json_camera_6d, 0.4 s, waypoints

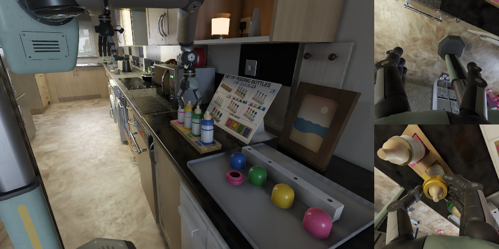R 13 -92 977, 1 93 37, 98 6 -19, 50, tips 0 -36 145, 23 20 146, 0 32 146, -23 22 146. L -412 -376 1038, 0 93 37, 63 29 -72, 126, tips 0 76 145, 23 -74 147, 0 -74 147, -23 -74 147. Base. Camera 1331, 0 -93 -37
{"right": {"position": [0.013, -0.092, 0.977], "rotation": [0.199, -0.368, 0.908, 0.980, 0.061, -0.190], "gripper": 0.050, "thumb": [0.000, -0.036, 0.145], "index": [0.023, 0.020, 0.146], "middle": [0.000, 0.032, 0.146], "ring": [-0.023, 0.022, 0.146]}, "left": {"position": [-0.412, -0.376, 1.038], "rotation": [0.773, -0.238, 0.588, 0.634, 0.288, -0.717], "gripper": 0.126, "thumb": [0.000, 0.076, 0.145], "index": [0.023, -0.074, 0.147], "middle": [0.000, -0.074, 0.147], "ring": [-0.023, -0.074, 0.147]}, "base": [0.000, 0.000, 0.000]}

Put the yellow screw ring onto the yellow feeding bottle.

{"right": {"position": [0.013, -0.085, 0.979], "rotation": [0.197, -0.364, 0.910, 0.980, 0.072, -0.184], "gripper": 0.035, "thumb": [0.000, -0.008, 0.137], "index": [0.023, 0.008, 0.142], "middle": [0.000, 0.017, 0.143], "ring": [-0.023, 0.009, 0.142]}, "left": {"position": [-0.411, -0.376, 1.037], "rotation": [0.773, -0.237, 0.588, 0.634, 0.288, -0.717], "gripper": 0.126, "thumb": [0.000, 0.076, 0.145], "index": [0.023, -0.074, 0.147], "middle": [0.000, -0.074, 0.147], "ring": [-0.023, -0.074, 0.147]}, "base": [0.000, 0.000, 0.000]}
